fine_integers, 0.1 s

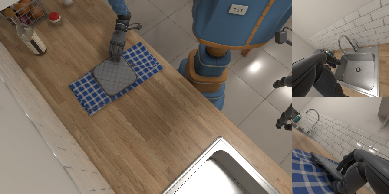R 181 -561 43, 63 -10 -77, 76 -13 63, 26, tips 16 26 123, 25 68 124, 6 68 124, -14 68 121. L 563 -27 452, 1 0 -100, -100 0 -1, 96, tips 17 13 122, 29 -105 124, 6 -107 125, -18 -107 121. Camera 784 -379 990, -38 -2 -92, -6 100 0
18084,-56064,4270,19493,16515,5929,2599,1627,2575,12324,2545,6816,12446,560,6831,12435,-1449,6832,12085,56279,-2738,45190,-22127,22197,-140,9600,1680,1268,12161,2894,-10486,12389,560,-10703,12487,-1799,-10714,12144

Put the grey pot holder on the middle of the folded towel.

17824,-55980,4323,20273,17250,5123,3243,1727,2171,12322,2546,7174,12447,560,7190,12435,-1450,7193,12086,56279,-2711,45186,-22129,22197,-141,9600,1666,1274,12157,2901,-10655,12364,560,-10661,12483,-1835,-10654,12149
